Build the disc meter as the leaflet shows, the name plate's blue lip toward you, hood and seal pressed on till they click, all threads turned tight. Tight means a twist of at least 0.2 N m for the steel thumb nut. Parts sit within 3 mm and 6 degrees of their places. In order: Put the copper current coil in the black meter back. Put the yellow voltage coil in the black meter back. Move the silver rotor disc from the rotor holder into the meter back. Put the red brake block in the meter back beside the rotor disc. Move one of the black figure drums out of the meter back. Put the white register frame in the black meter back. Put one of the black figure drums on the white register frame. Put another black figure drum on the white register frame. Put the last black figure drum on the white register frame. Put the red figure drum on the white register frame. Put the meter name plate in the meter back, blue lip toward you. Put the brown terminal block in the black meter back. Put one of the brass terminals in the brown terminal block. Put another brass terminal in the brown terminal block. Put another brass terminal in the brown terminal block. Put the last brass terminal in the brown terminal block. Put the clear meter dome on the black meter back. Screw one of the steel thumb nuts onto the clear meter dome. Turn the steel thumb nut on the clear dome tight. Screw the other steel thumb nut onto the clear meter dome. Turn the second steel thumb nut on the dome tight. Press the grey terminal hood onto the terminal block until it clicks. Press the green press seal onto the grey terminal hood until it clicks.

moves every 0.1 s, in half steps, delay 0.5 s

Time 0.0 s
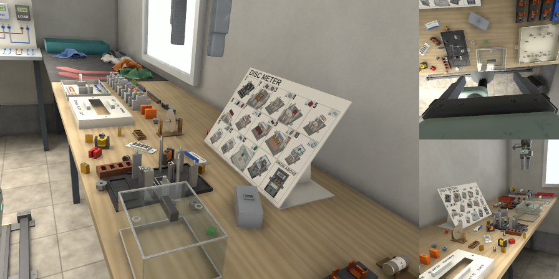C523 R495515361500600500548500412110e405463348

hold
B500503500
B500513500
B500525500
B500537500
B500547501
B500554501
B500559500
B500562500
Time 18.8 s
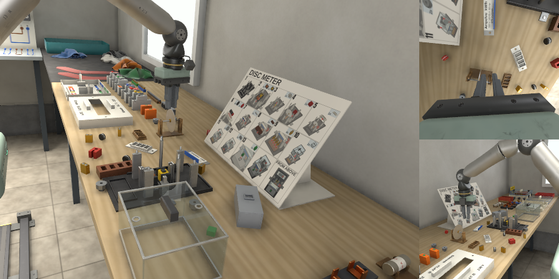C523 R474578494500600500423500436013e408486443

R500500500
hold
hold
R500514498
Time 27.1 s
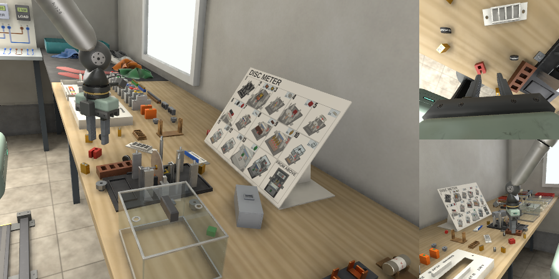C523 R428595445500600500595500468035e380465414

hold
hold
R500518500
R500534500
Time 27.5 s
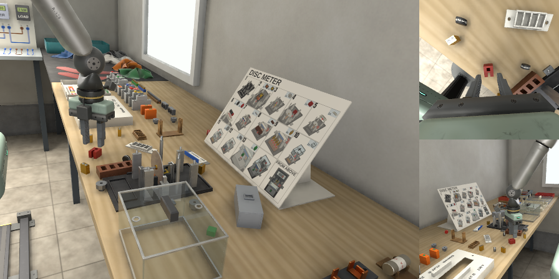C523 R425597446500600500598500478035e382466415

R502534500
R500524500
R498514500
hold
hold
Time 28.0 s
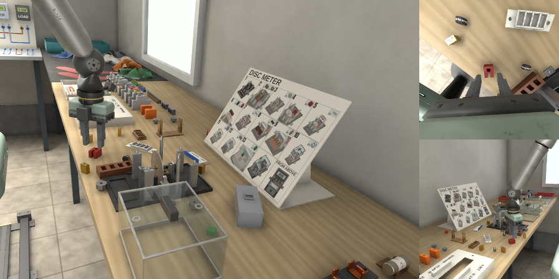C523 R425600446500600500598500478035e386467416

R500498500500500500479
hold
hold
hold
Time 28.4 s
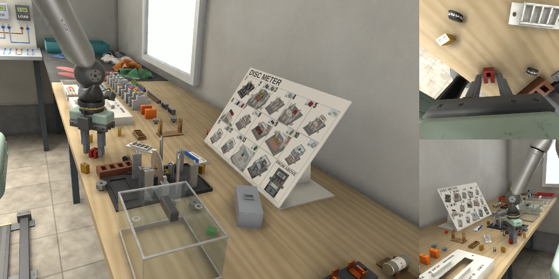C523 R426605446500600500598500478035e389468417

hold
hold
hold
hold
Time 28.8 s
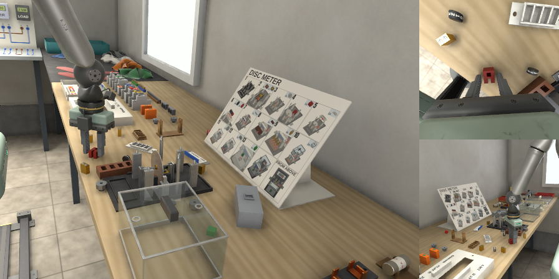C523 R425604446500600500598500478033e389468417

R502478498500502500500
R504456498500506500500
R515452490500518500500
R530456480500534500500
R539460471500548500500
R546464466500558500500
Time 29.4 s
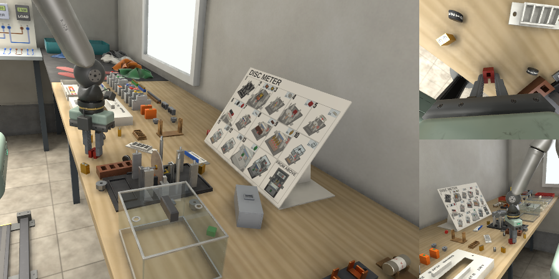C523 R426603446500600500597500477023e387467416

R550468464500562500500
R550470462500562500500
R550470464500564500500
R550470464500564500500
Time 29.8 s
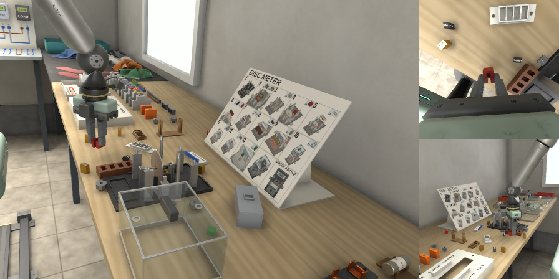C523 R431592442500600500589500454023e380465413

R550470464500562500500
R550470462500562500500
R552476464500564500500
R550480464498564500500
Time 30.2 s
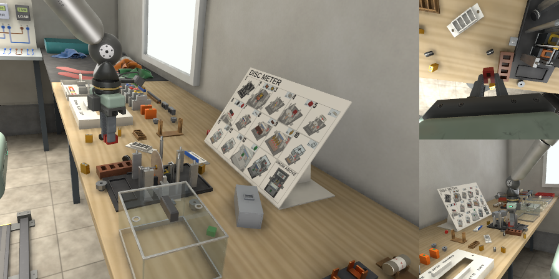C523 R444585433500600500552500414023e380465412

R550482464498564500500
R552484462500564498500e529508490
R552488462500564498500e531510490
R550492462500564500500
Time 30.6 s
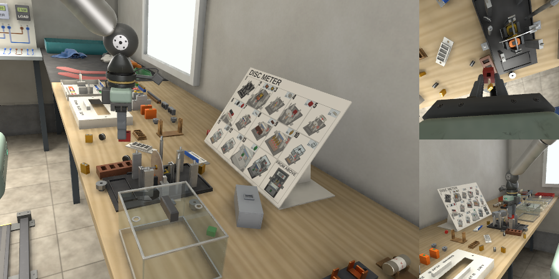C523 R455579424500600500505500400023e383466411

R552492464500564500500
R550492464500562500500
R545494469500556498500
R537498473500548498500
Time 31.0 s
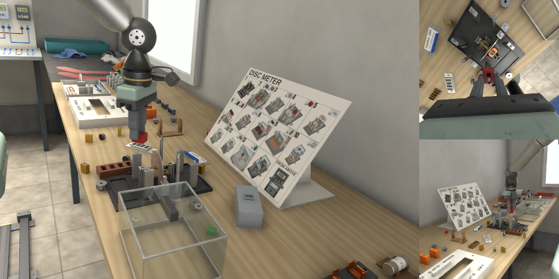C523 R465576417500600500462500408023e390468409

R528510481500536500500
R518528486500522500500
R509548493500510500500
R502560498500504500500
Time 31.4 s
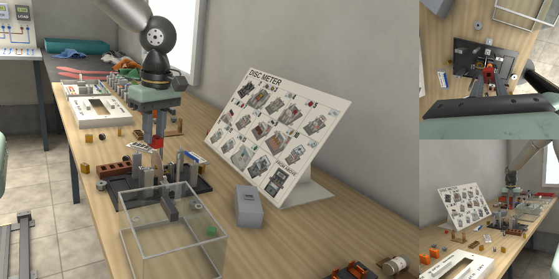C523 R476574409500600500424500435023e397471409

R500552500
R500532500
R500516500
hold
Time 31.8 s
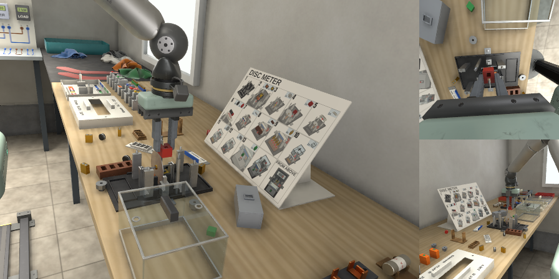C523 R481580406500600500413500451023e404474409

hold
hold
R498502500
R498506500
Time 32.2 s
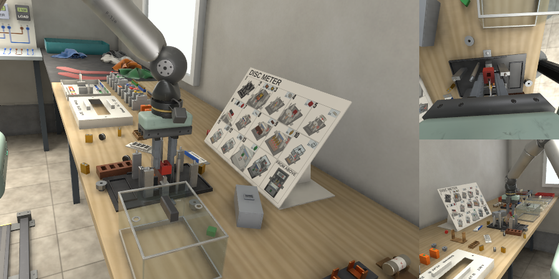C523 R481589406500600500412500452023e408477410

R500508500
R500510500
R500510500
R500510500
R500512500
